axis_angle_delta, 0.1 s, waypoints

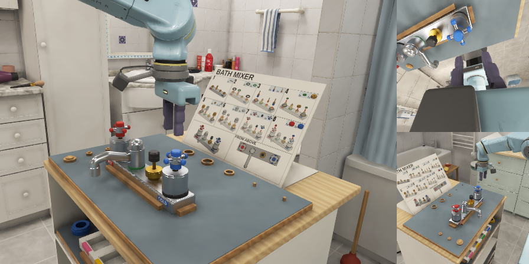R 541 -71 1006, 0 0 -100, -18 -98 0, 32. Base. Camera 188 -541 1179, 64 70 -30, 75 -66 4

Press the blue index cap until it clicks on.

position: -2.3 0.4 3.5; rotation: 0.04 0.31 0.95 0.6
base: 0.1 0.0 0.0
